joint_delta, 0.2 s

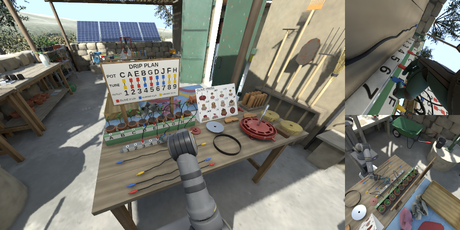R joints -5 48 -29 98 -62 -67 -29, 636 -35 901, 91 -5 -41, 6 100 0, 12, tips 14 22 91, 14 57 92, 5 37 62. Torso joints 523. Base. Head -20 34. Camera 23 129 1513, 78 -28 -57, -34 -94 0

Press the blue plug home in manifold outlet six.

R501527500466525495488500t500500500i500500500m500500500 B500500500
